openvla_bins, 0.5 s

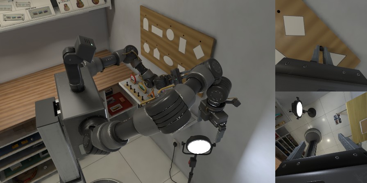R 290 153 888, 3 77 64, 37 58 -72, 110. L 345 -124 1418, 94 -32 6, 30 93 21, 13. Base. Camera 1209, -3 -77 -63

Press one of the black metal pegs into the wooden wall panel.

128 128 128 128 128 128 255 136 125 133 128 127 128 0 128 128 128
